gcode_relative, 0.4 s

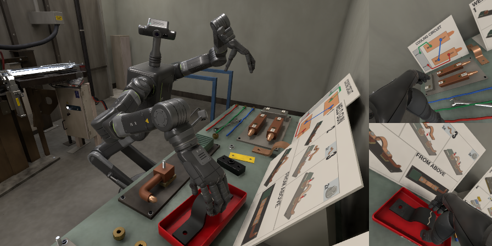R 482 -694 62, 0 0 -100, 90 -43 0, 57, tips 15 11 124, 21 83 126, 4 83 126, -12 82 122, -28 85 109. L 502 -45 266, 0 0 -100, -100 0 0, 96, tips 15 12 123, 21 -106 124, 4 -106 125, -13 -107 122, -28 -104 102. Base. Camera 538 -1095 437, -25 88 -40, 96 28 1

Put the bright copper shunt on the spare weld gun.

T1 G91 G1 X-0.4 Y0.0 Z15.0
T1 M100 (middle) 0.0 -1.2 0.0
